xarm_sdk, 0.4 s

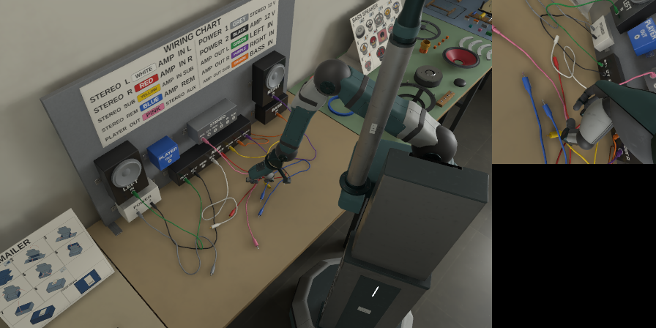R 74 500 64, 27 -7 -96, -34 93 -17, 11, tips 18 29 106, 18 66 108, 6 43 74. Base. Camera -839 200 1326, 59 24 -77, 37 -93 0
arm.set_servo_cartesian([74.1, 499.5, 64.2, -170.2, 13.1, -157.6])
arm.set_gripper_position(94)
arm.move_thumb(17.6, 28.8, 106.3)
arm.move_index(17.8, 65.6, 107.6)
arm.move_middle(6.0, 43.1, 74.1)
base.move(0.0, 0.0, 0.0)

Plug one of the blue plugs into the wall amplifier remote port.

arm.set_servo_cartesian([74.3, 490.5, 41.7, -172.3, 9.6, -166.1])
arm.set_gripper_position(95)
arm.move_thumb(17.8, 28.3, 106.5)
arm.move_index(17.8, 65.3, 107.4)
arm.move_middle(6.0, 43.2, 74.3)
